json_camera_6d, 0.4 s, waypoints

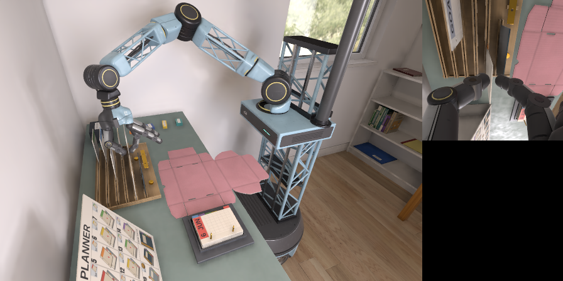R -325 33 881, 11 86 51, 92 -27 27, 8, tips 0 -17 176, 30 124 157, 0 14 178, -30 125 157. Base. Camera 717, 3 -84 -55
{"arm": {"position": [-0.325, 0.033, 0.881], "rotation": [-0.369, -0.440, 0.819, 0.923, -0.274, 0.269], "gripper": 0.008, "thumb": [0.000, -0.017, 0.176], "index": [0.030, 0.124, 0.157], "middle": [0.000, 0.014, 0.178], "ring": [-0.030, 0.125, 0.157]}, "base": [0.000, 0.000, 0.000]}

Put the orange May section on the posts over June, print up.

{"arm": {"position": [-0.323, 0.068, 0.904], "rotation": [-0.368, -0.440, 0.819, 0.924, -0.272, 0.269], "gripper": 0.008, "thumb": [0.000, -0.016, 0.175], "index": [0.030, 0.124, 0.157], "middle": [0.000, 0.015, 0.178], "ring": [-0.030, 0.125, 0.157]}, "base": [0.000, 0.000, 0.000]}
